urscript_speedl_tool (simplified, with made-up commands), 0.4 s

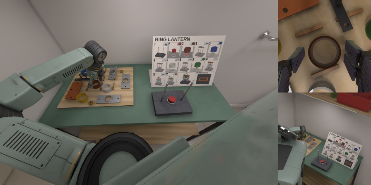R -287 435 427, -39 91 13, 33 1 94, 72. Base. Head -27 52. Camera 481, 0 79 62, 100 0 0

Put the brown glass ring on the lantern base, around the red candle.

speedl(in_tool([-0.003, 0.001, 0.005, 0.00, 0.00, 0.00]), a=5)
rq_move(103)
set_base([0.000, 0.000, 0.000])
set_head([0.00, 0.00])
